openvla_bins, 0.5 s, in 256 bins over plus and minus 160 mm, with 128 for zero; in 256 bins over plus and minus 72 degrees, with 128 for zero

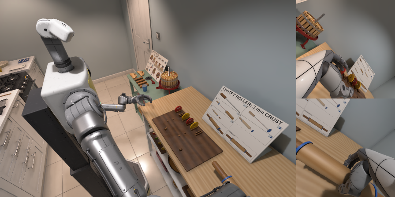R 444 483 618, 10 76 64, 94 -28 19, 48, tips 13 17 134, 26 81 135, 7 81 135, -11 46 60. L -9 29 1189, 68 41 -61, -73 50 -46, 59, tips 12 -13 134, 25 -88 136, 7 -89 135, -11 -89 132. Base. Camera 1752, -10 -77 -63

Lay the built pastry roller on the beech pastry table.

129 130 127 128 128 128 81 128 128 128 128 128 128 128 128 128 128 128 128 128 128 128 128 128 128 146 128 128 128 128 128 128 128 128 128 128 128 128 128 128 128
